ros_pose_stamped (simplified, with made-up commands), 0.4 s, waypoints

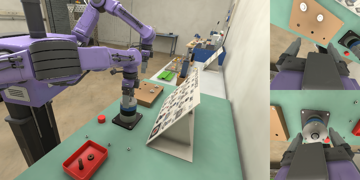R 452 27 120, 0 0 -100, -5 -100 0, 94. L 491 310 197, 0 0 -100, 0 -100 0, 94. Base. Camera 562 -557 488, -12 88 -46, 98 17 7
right_pose: {position: {x: 0.4519, y: 0.0272, z: 0.1203}, orientation: {x: 1.000, y: -0.023, z: -0.001, w: 0.002}}
right_gripper: {position: 0.0940}
left_pose: {position: {x: 0.4910, y: 0.3097, z: 0.1975}, orientation: {x: -1.000, y: 0.000, z: 0.001, w: 0.001}}
left_gripper: {position: 0.0940}
base: {forward: 0.0000, left: 0.0000, turn_left: 0.000}

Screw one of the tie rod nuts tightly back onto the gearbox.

right_pose: {position: {x: 0.4421, y: 0.0154, z: 0.1591}, orientation: {x: 0.996, y: -0.084, z: -0.002, w: 0.002}}
left_pose: {position: {x: 0.4912, y: 0.3096, z: 0.1974}, orientation: {x: -1.000, y: 0.000, z: 0.001, w: 0.001}}
base: {forward: 0.0001, left: 0.0000, turn_left: 0.000}
